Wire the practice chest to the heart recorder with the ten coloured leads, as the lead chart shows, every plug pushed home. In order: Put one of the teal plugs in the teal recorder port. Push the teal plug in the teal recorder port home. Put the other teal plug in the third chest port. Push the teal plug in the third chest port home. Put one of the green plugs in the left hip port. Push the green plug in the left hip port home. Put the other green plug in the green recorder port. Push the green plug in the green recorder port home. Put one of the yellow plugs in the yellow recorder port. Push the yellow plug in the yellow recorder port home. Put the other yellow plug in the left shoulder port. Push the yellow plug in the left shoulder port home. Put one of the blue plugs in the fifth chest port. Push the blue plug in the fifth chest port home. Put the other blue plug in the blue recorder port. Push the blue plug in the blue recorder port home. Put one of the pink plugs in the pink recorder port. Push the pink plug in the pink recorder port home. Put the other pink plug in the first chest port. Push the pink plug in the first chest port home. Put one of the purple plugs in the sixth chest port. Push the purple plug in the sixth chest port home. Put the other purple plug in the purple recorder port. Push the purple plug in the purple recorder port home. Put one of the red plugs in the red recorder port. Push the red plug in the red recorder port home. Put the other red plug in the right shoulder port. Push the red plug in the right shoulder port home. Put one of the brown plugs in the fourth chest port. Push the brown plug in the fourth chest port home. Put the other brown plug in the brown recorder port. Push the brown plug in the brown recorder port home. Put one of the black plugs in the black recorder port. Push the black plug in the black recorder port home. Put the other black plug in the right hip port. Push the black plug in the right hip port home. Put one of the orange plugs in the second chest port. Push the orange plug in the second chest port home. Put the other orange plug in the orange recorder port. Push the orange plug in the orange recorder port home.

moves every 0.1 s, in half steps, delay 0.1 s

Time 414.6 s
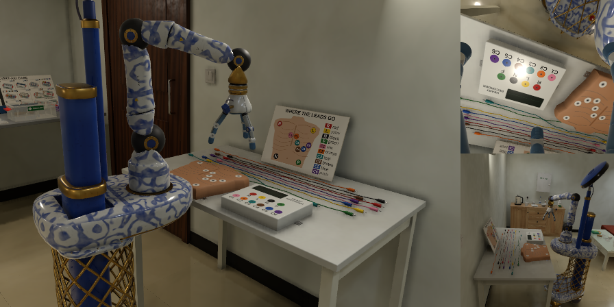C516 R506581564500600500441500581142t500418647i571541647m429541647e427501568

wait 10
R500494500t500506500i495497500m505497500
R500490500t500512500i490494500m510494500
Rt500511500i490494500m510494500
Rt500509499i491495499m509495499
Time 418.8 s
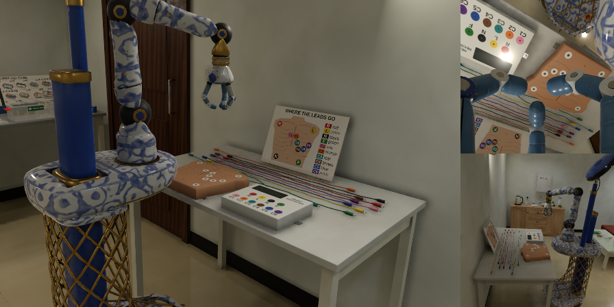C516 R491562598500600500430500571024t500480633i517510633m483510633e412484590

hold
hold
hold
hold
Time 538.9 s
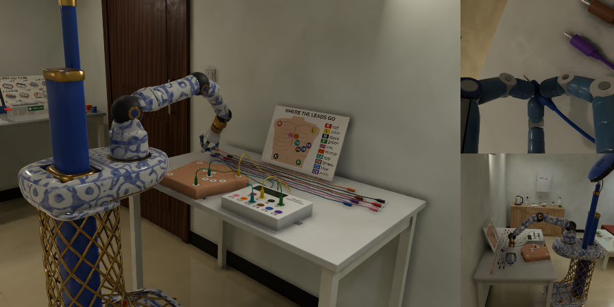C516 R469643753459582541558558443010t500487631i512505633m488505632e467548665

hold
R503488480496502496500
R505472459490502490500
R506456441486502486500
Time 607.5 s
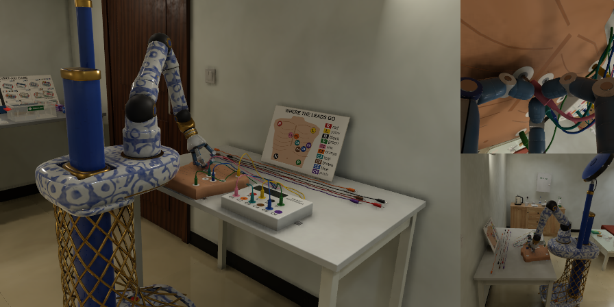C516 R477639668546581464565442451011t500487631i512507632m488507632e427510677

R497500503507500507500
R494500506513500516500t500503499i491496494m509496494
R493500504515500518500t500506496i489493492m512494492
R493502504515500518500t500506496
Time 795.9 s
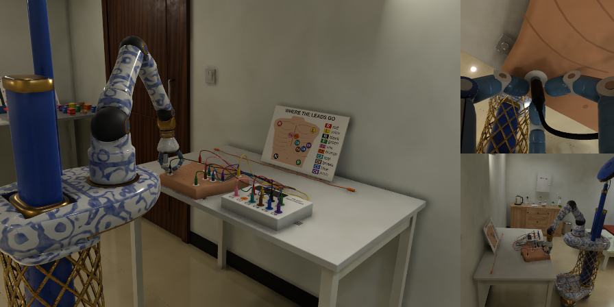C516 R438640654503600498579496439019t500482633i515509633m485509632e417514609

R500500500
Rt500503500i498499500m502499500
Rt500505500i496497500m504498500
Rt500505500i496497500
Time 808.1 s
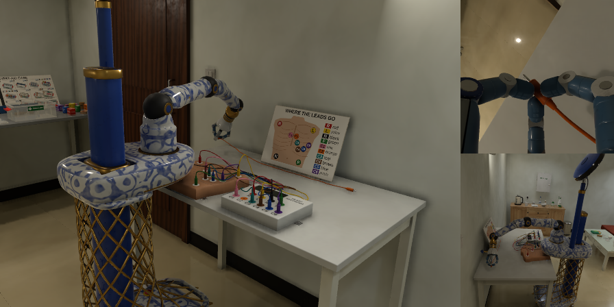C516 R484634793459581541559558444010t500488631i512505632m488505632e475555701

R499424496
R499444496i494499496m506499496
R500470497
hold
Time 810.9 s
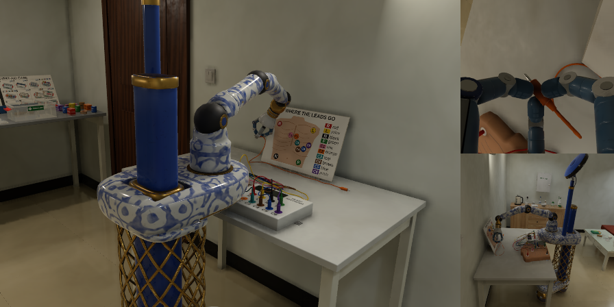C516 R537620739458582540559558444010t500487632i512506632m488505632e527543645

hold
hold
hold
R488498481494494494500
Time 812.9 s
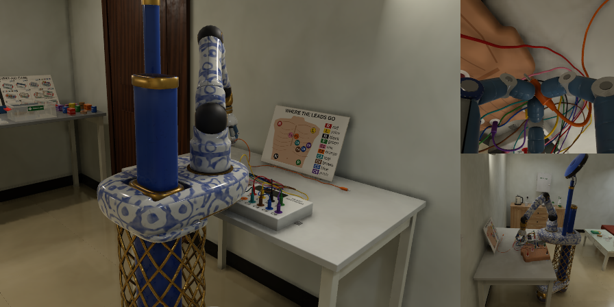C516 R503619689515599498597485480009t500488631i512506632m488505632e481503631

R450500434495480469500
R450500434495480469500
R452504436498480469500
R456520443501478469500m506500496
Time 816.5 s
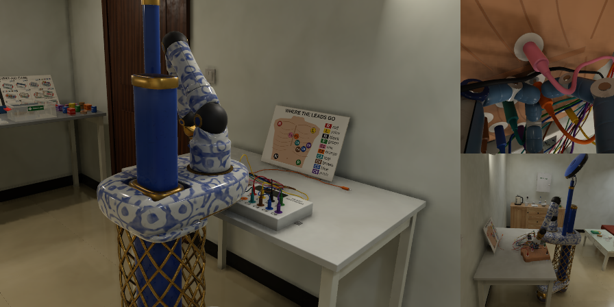C516 R483641662542591505590458513005t500494628i511507633m487502633e449509626

Rm515496490
Rt500502500i487492491m515496491
Ri488492491
R500502500m514497491
R500500500t500501500m513496491
Rt500498501i492495494m510498494
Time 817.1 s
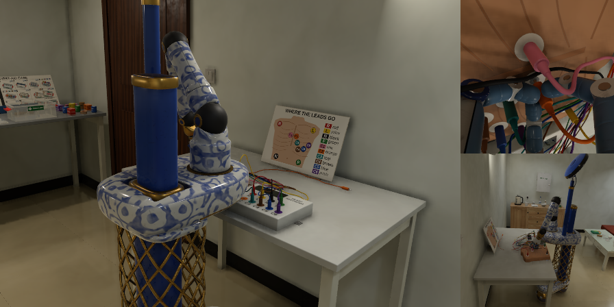C516 R483640662542591505590458513005t500494629i511507633m487503634e450509626

Rt500493503i498499497m502502497
Rt500489504i503502499m497505499
Ri504503500m496506499
Ri504503500m497506500
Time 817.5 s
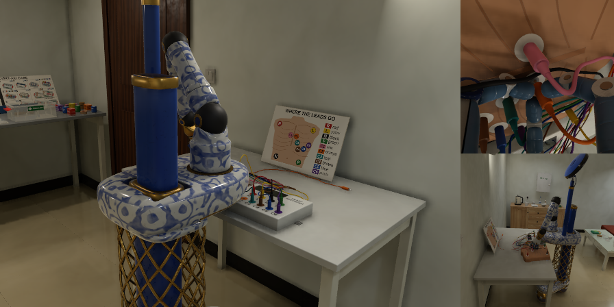C516 R483641662542591505590458513013t500486632i513507632m486505632e450509626

Ri503502500
Rt500499500i501500500m500502500
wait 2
R500498500500500503500
R503498500498500516500m500499500
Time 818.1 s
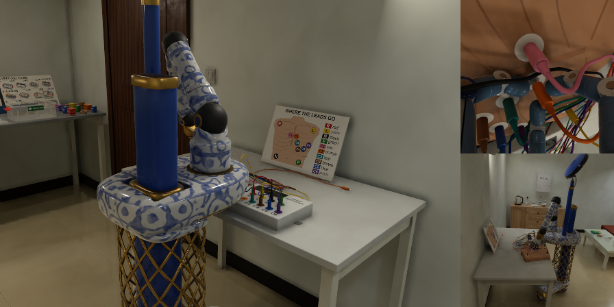C516 R483640662542591505590458512020t500482632i516509632m484509633e450509626

R507498499495500530500
R508498500495500538500
R507496502494500539500
R507496502494500539500
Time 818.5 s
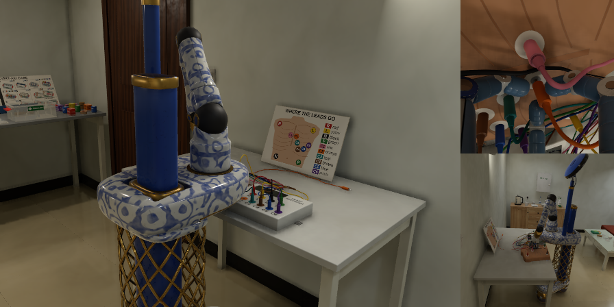C516 R484640661525597503596475513020t500482632i516509632m484509632e465504629

R507496502495500538500
R506496500497500525500
hold
hold
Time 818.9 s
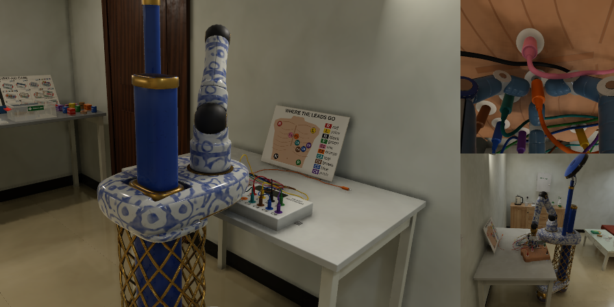C516 R484640662503600500599497514020t500482632i516509632m484509632e489502630

hold
hold
hold
R499498501t500499500m500501500
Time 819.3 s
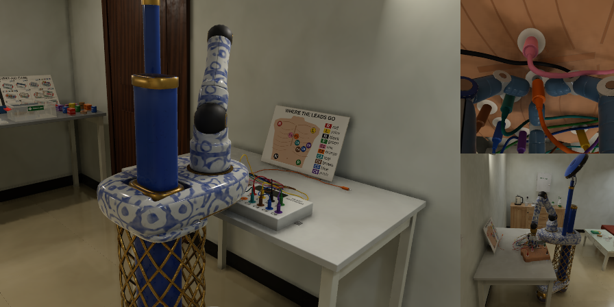C516 R484639662500600500599500514020t500482632i516509632m484509632e490502630

R497498503t500503500i498499500m502499500
Rt500505500i496498500m504498500
Ri496498500m504498500
Rt500504500i496498500m504498500
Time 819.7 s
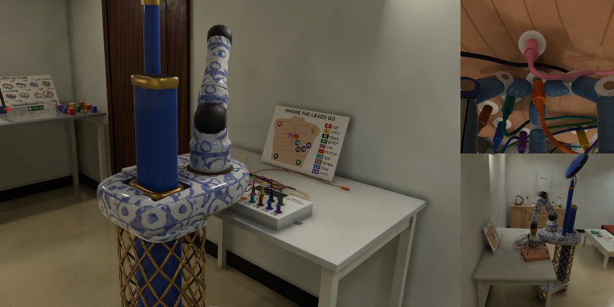C516 R483639662500600500599500514014t500486632i513508633m486508633e490502630

Rt500504500i496498500m504498500
Rt500504500i500500499m500501500
Rt500500499i499499499m501499499
Rt500506496i489494493m510494493
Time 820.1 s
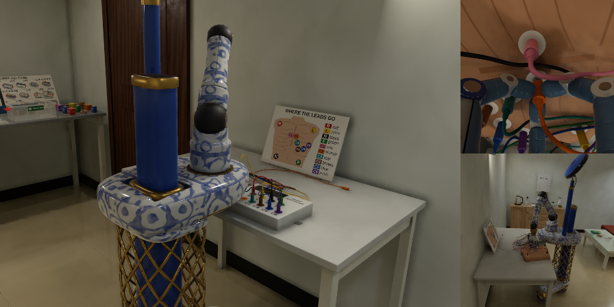C516 R483639662500600500599500514010t500489633i512507633m488507633e490502630

Rt500512490i481489485m519489485
Rt500517487i477487479m523487479
R500498500
hold
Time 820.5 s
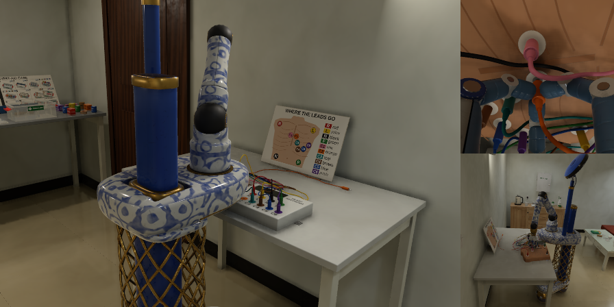C516 R483639662500600500599500514007t500490632i511506632m489506632e490502630

R500500500
R500504500
R500508500
R500512500
R500514500
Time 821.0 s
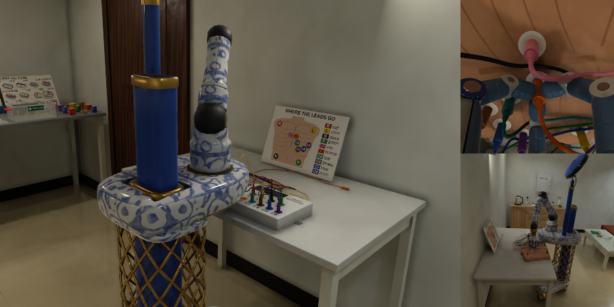C516 R483640662500600500599500514007t500490632i511506632m489506632e490502630

R500516500
R500520500
hold
hold
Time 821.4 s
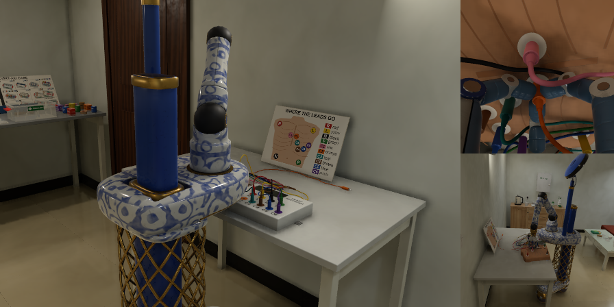C516 R483641662500600500599500514007t500490632i511506632m489506632e489504631

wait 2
R503508500t500510492i483491486m516491486
R503504500t500499498i496498496m504498496
Rt500491501i505504500m495504500
Rt500490501i507505501m493505501
Rt500491502i508506502m492506502
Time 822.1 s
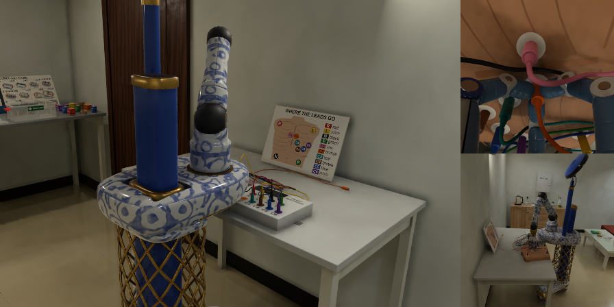C516 R484642662500600500599500514010t500487631i512505631m489505631e489504631

Rt500497500i504503501m495503501
Ri501501500m499501500
Rt500501500
R499496499
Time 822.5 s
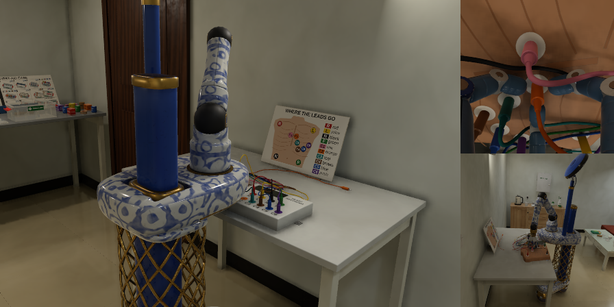C516 R484642662500600500599500514026t500479632i518511633m482511632e490504632

R499476499
R497452500501498501500
R493430498500488503500e522460445
R494422497499478504500
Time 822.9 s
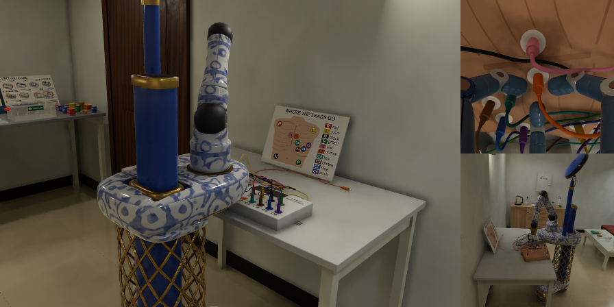C516 R483635662500600500599500515025t500480633i518510633m482510632e490500627

R518432496497468503500
R551448495496462504500t500503500i498498500m502498500
R578468497497460506500t500505500i496497500m504497500
R592482497497460506500i496497500
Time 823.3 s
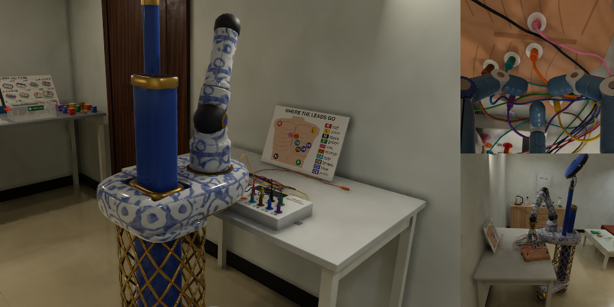C516 R489621661497600499592503539022t500481633i517510633m483510632e497493615

R595492497496462504500t500501500i498499500m502499500
R596498496496462504500t500501499i497498498m503499498
R596500496497460503500t500501500i498499500m502499500
R596502496496460501500t500501499i497499499m502499499
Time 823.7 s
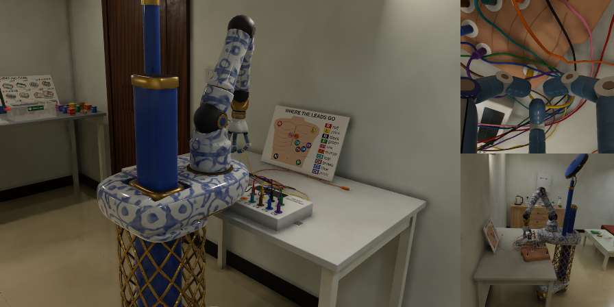C516 R510620661494600495576508564015t500484632i513507632m487508632e509494611

R596502496496460501500t500504498i495497497m505497497
R596500496496460501500t500501500i499500500m501500500
R595500494496460501500t500502499i497498498m503498499
R593500496496460501500t500499501i502501502m498501502
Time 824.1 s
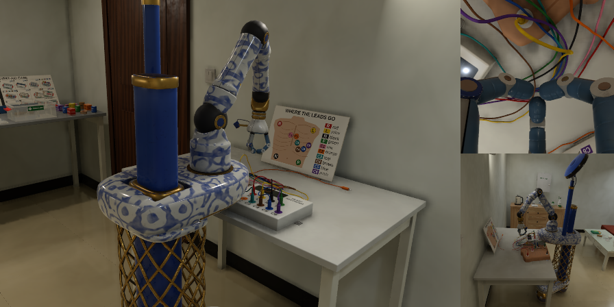C516 R531620660494599491553511584008t500487631i510506631m490506631e520499610

R595500497494462500500t500499501i502501502m498501502
R596500496494462500500e550532497
R596500496494460500500
R595500494494460500500
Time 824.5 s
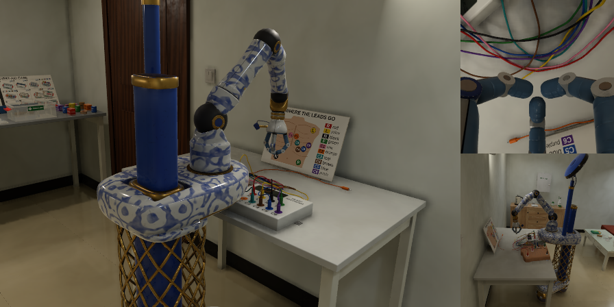C516 R552620659496599486526515595011t500486632i511506633m488507632e531505609

R592500497496460499500
R593500499496460499500
R595500497496460499500
R593500496494462497500
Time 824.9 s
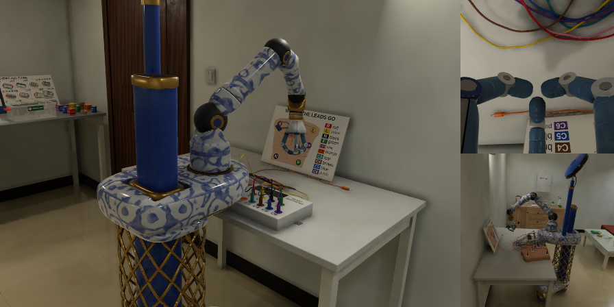C516 R570620658499598482500518598011t500486632i512507633m488507633e540513609

R592500497494462497500
R593500499494460497500
R595500497496460496500
R593500496496460496500
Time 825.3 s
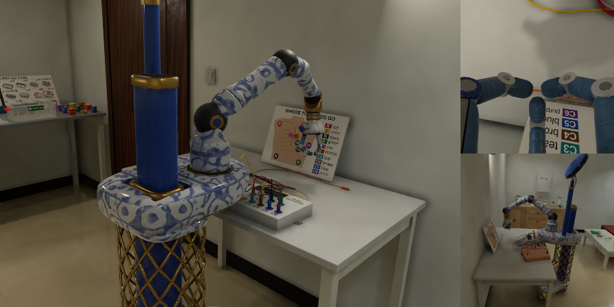C516 R594620657506597479468522592011t500486632i512507633m488507633e547522610

R592500497496460496500
R592500500496460496500
R586500500497462494500
R578500500497466494500
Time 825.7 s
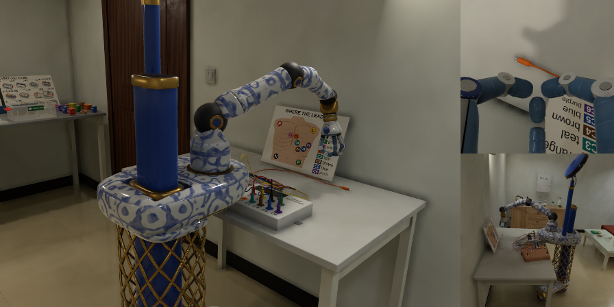C516 R612620656513597479446525580011t500486632i512507633m488507633e553533611

R564498500499472496500
R548500501499478496500
R527500502
R508498503500496497500
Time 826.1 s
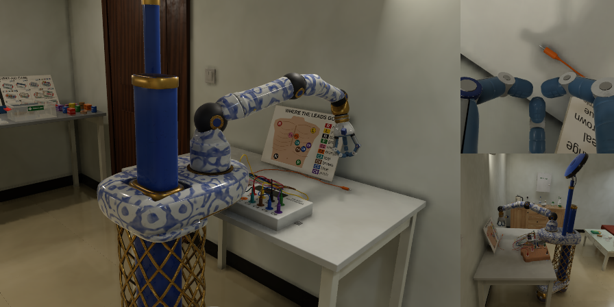C516 R626620656519596481430527566011t500486632i512507633m488507633e556542613

hold
hold
hold
hold
hold
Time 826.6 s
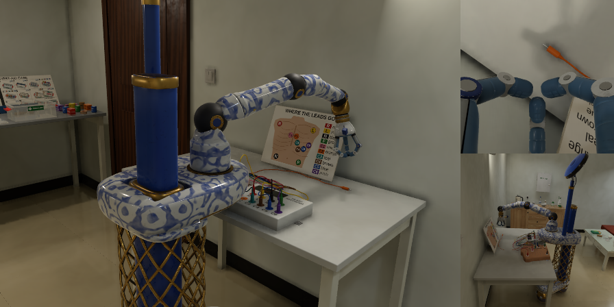C516 R627620656521596481430528565011t500486632i512507633m488507633e556543614

R500500503
hold
hold
hold
R501518496497500497500
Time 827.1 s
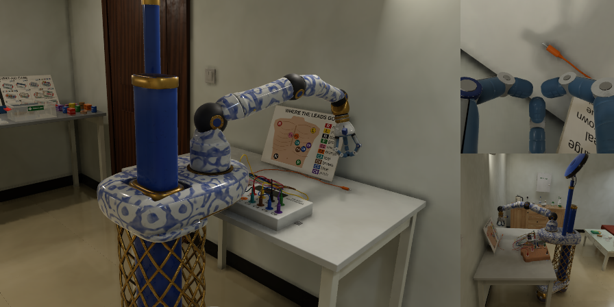C516 R627620656520596481430528565011t500486632i512507633m488507633e556543614

R500540492493500493500
R499562490490500490500
R502576487489500486500e503526511
R502586487488500484500e501536516
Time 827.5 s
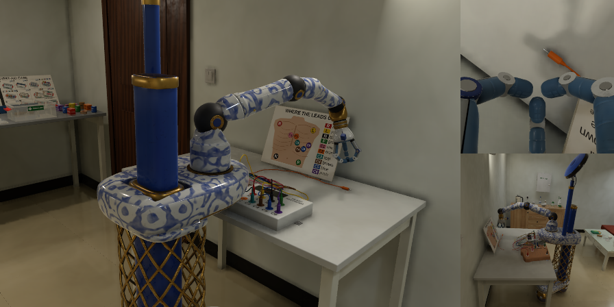C516 R628628655525594477431534564012t500486632i512507633m488507633e556545615

R499586487488500484500e497538523
R499572490489500486500e498540524
R499558493490500490500
R499540496494500494500
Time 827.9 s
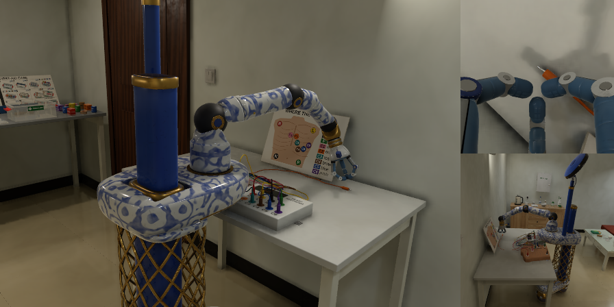C516 R628645652534588468435547560012t500486632i512507633m488507633e556553619

R500524500
R499516501
R499516501
hold
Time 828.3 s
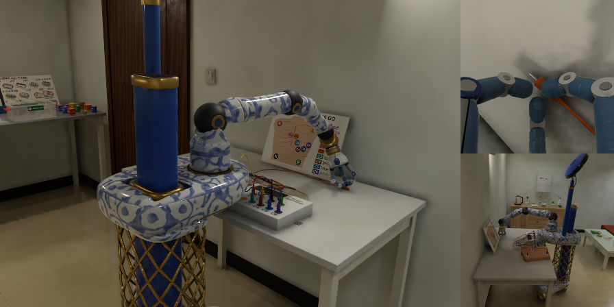C516 R628652651536587466437550559012t500486632i512507633m488507633e556558621

R497504497i500501500
R490502487
R485502481t500497500i503504500m498503500
R488502484497500497500t500494500i506506500m495506500
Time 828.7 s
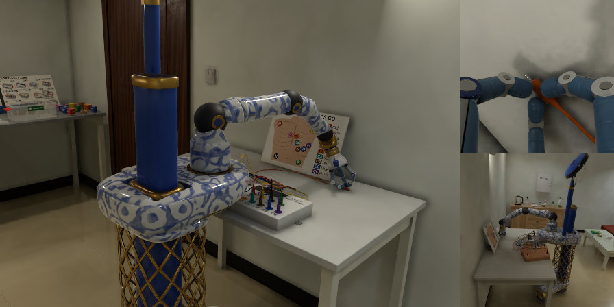C516 R627653651537587466437550559012t500486632i512506632m487506632e556557621

R494504494496500496500i507505500m494506500
R497502503494500494500i504502500m496503500
R497500503494502494500i501500500m499500500
R499500501494500494500
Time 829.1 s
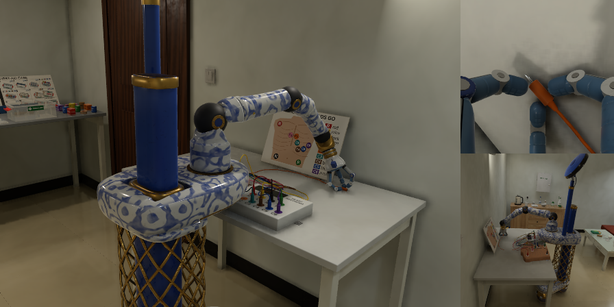C516 R625654649539585464438553558025t500480632i518511632m482511632e555555621

R499502501494500494500
hold
hold
Ri499500501
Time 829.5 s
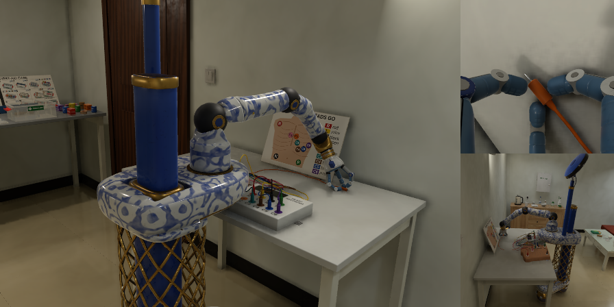C516 R625654649542582461441557556025t500480632i518510632m482510632e554556624

hold
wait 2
R500502500500510500500t500505500i495498500m504498500
R500504500500518500500
R501506501500512500500i495498500m504498501
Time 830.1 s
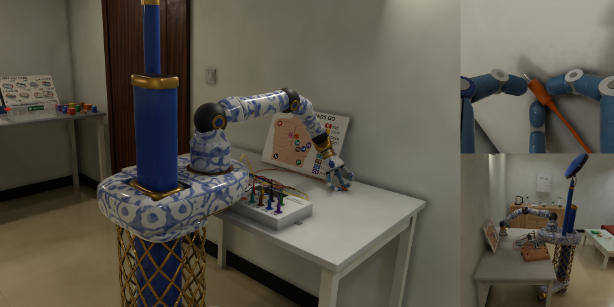C516 R625654649541582460441557557024t500480632i517509633m483510632e554558624

Rt500504500i495498500m504498501
R501506499t500504500i495499500m504498501
R501504499t500504500i499501500m500501500
R500496497t500499500i498500499m502500499
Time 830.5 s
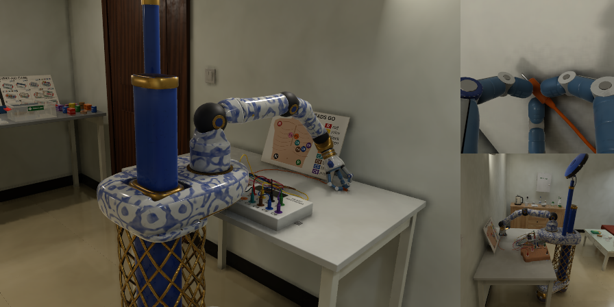C516 R625654649538582458445557561011t500487632i512505633m487506633e554561625

R500486497t500501498i495498496m505498496
R500464497t500502498i494497496
R499444499t500503498i493497496m507497496
R496422499500502500500
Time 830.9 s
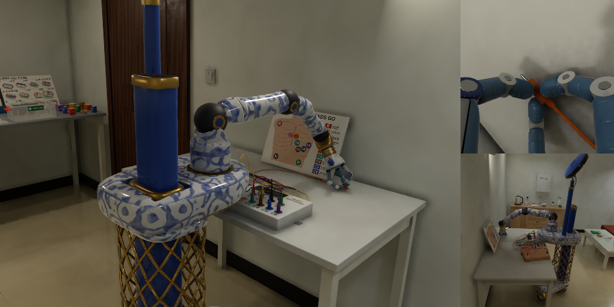C516 R625651649538582458445557561010t500488631i512505633m487506632e554557624

R494406497
R494402497t500501500
R494408497i492498495
R497424497
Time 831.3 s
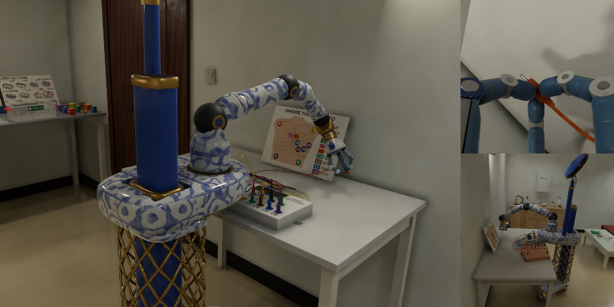C516 R624635648539582458446557561009t500489630i512505633m487506632e552542622

R497444497i492499495e495470486
R499470499e499486490
R499490499m507498496
R500498500
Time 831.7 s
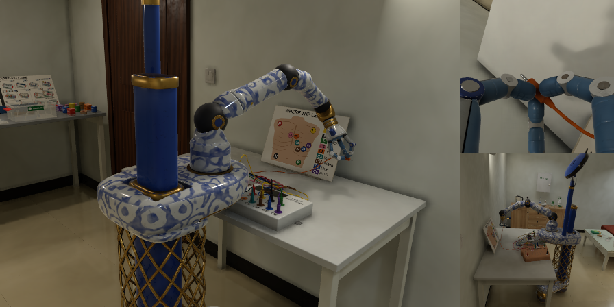C516 R623620648538582458445557561009t500489631i512505633m487506632e550535619

Rt500500501
hold
hold
hold
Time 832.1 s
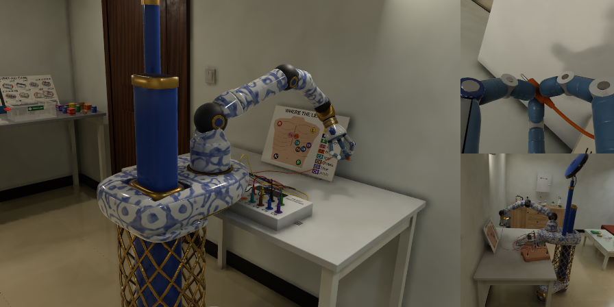C516 R623620648538582457446557561009t500489631i512505633m487506632e550535619

R501500499
Rm507499496
hold
hold
